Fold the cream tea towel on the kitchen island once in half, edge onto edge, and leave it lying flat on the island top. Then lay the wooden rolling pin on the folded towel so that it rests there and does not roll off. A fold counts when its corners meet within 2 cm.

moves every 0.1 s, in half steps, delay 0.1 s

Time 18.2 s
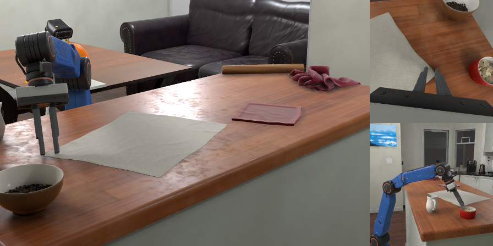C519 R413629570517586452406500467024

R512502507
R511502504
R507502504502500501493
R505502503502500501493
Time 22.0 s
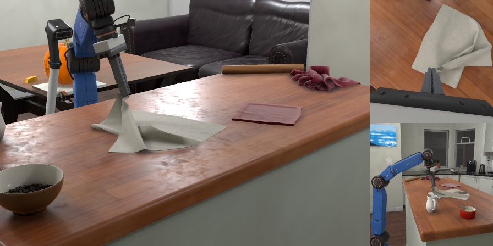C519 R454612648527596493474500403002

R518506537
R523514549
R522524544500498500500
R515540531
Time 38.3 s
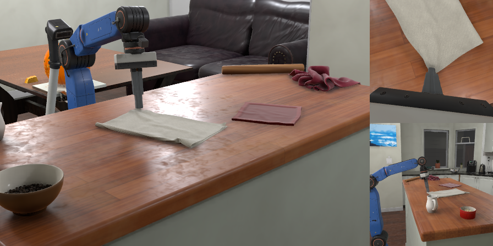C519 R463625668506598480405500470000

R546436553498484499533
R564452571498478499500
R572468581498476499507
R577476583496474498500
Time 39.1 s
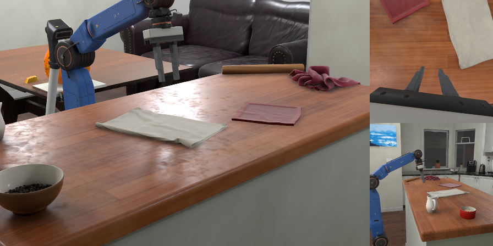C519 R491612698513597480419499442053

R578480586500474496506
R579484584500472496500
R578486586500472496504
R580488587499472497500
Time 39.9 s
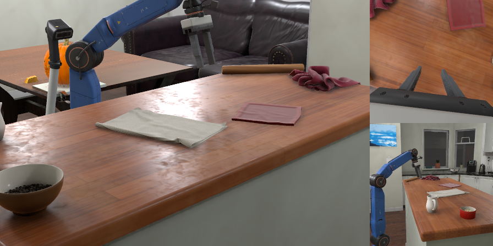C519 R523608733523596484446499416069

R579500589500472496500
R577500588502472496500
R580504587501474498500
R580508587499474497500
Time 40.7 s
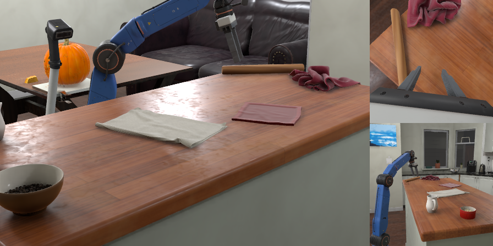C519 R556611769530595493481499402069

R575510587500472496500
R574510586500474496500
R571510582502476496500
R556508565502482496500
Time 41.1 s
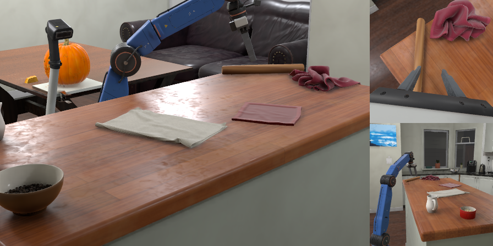C519 R571614786533594499499500400069

R536504543502486496500
R515496522
R507496508
hold
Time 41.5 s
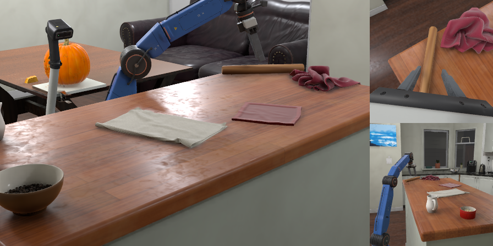C519 R577615792534594502505500400069

R497498501500500500500
hold
R497496501
R499498502500500500497
R506514510
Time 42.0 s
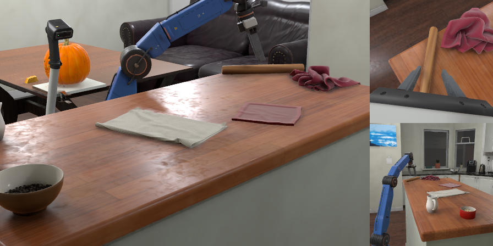C519 R577615793534594502505500400069

R513532518
R513544518
R509546512498498499500
R503540506
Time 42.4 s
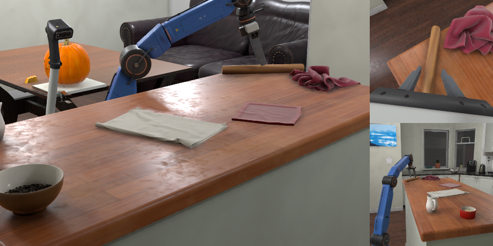C519 R579622795534594502505500400066

R500530504
R499514502
hold
R497496501
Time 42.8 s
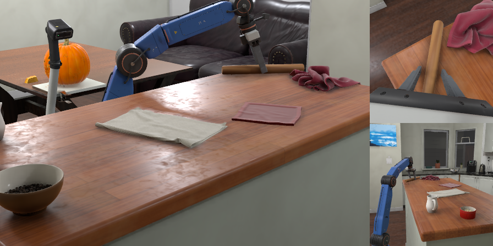C519 R580628796534594502506499400066

R497496501500500500460
R497496501500500500460
R497496501500500500460
R497496501
R497496501501500498460
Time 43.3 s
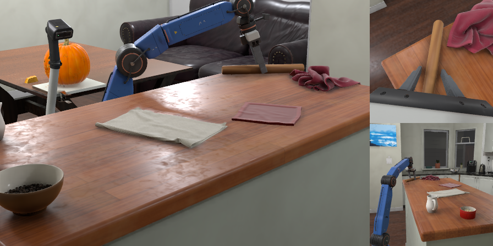C519 R580628796534594502506500400037

R497496501501500498464
R497496501500500500500
hold
hold
R490474485
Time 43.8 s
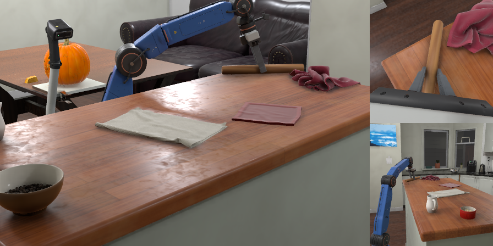C519 R580628796534594502506500400036

R479448468
R465428447500502500500
R458426431500504500500
R449440418500506500500
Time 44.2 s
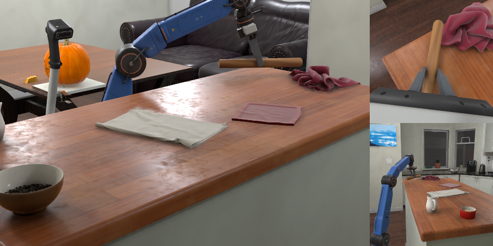C519 R574617786534594502505500400036

R444458407500508500500
R442476402498510499500
R440484401498512499500
R440488401498512499500
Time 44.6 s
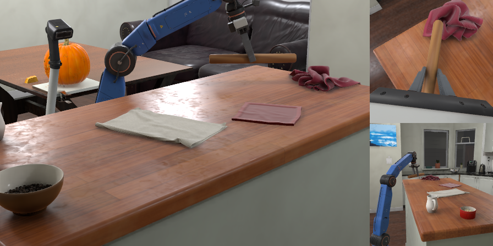C519 R564612769534594500500500400036

R440488401500512500500
R440488401500512500500
R439490403497512501500
R439490403497512501500
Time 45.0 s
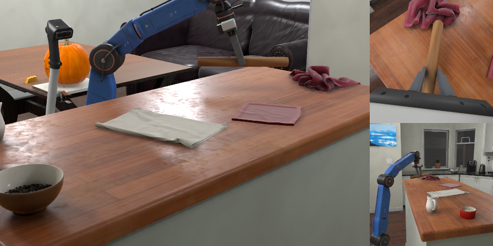C519 R551610745534594497490501400036

R439490403497512501500
R440492401500512500500
R442492402500512500500
R442494402497512501500
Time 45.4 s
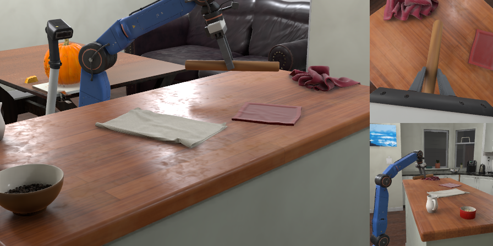C519 R539610724534594495482501402036

R439496403497512501500
R439498403497510501500
R442498402499510502500
R442500402499512502500
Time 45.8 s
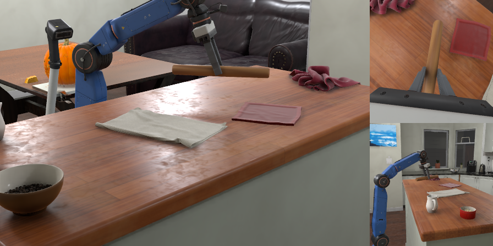C519 R529610706533594492476500403036

R439502403498512499500
R439502403498510499500
R441502404497510501500
R442504402499512502500
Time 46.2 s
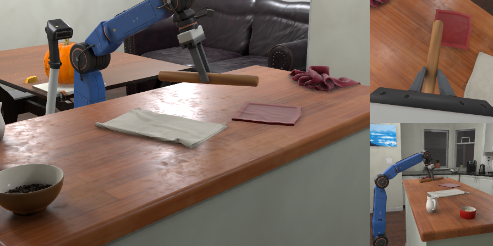C519 R516612683533594490468501405036

R442506402499512502500
R440506401497510501500
R442506402497510501500
R442506402498512499500
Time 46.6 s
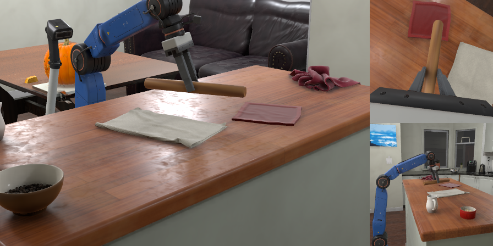C519 R504614662532594487461500408036

R443508400500512500500
R442506402499510502500
R442506402499510502500
R441506404497510501500
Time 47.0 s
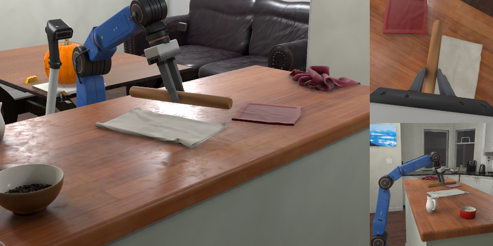C519 R492616641530594485454501411036

R445506408497510501500
R455504428497508501500
R470502451500506500500
R483498477
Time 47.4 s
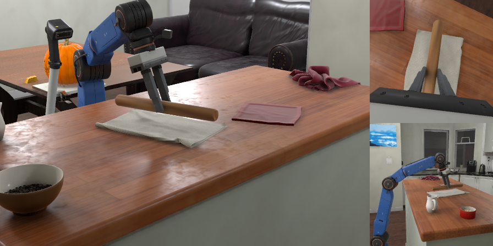C519 R483618625529594483449500414036

hold
hold
hold
R499510502498500499500
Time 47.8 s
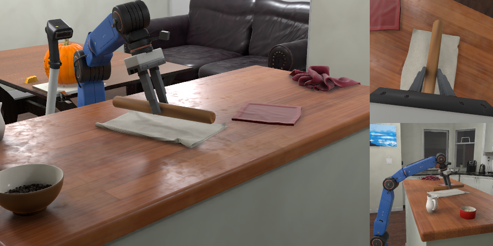C519 R482619624529594483449500414036

R499526502
R500532504
R498526504
R498520504
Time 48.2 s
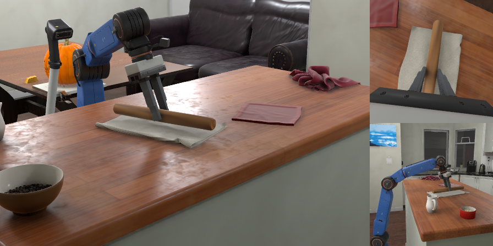C519 R483625624529594482449500414036

R498514504500500500526
R498506504
hold
hold
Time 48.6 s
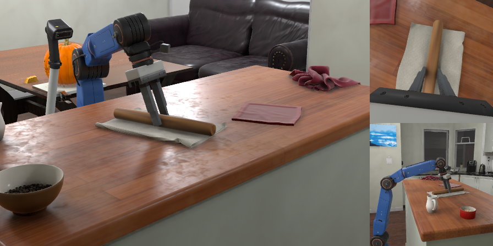C519 R483628625529594482449500414048

hold
hold
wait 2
R493466505
R487436511500500500513
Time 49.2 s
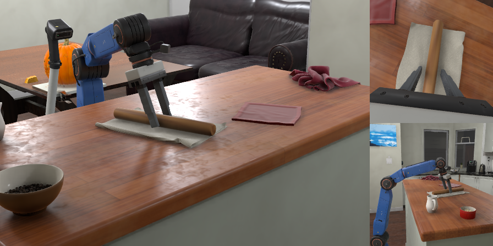C519 R483628625529594482449500414062

R480408523
R477398538500500500537
R475396550
R476406555500500500524
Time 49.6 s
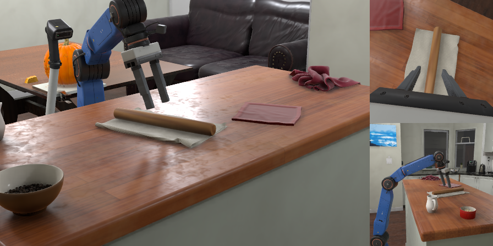C519 R479609630529594482449500414099

R480426548
R485448535
R492472518
hold
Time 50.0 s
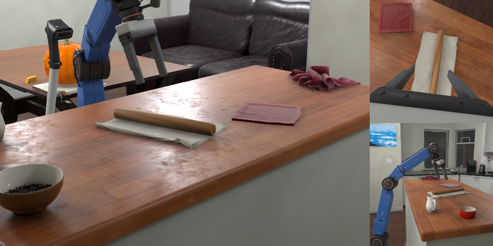C519 R476596638529594482449500414110

hold
hold
hold
hold
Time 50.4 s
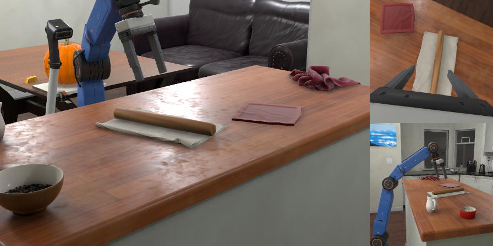C519 R476596639529594482449500414110

hold
hold
hold
hold
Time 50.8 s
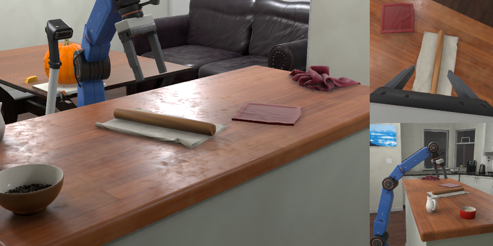C519 R476596639529594482449500414110

hold
hold
hold
hold
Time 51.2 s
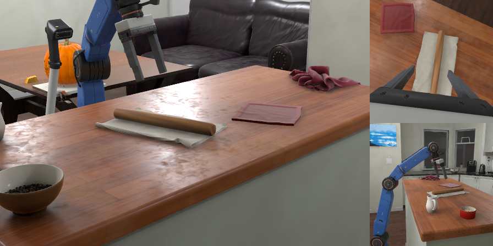C519 R476596639529594482449500414110

done
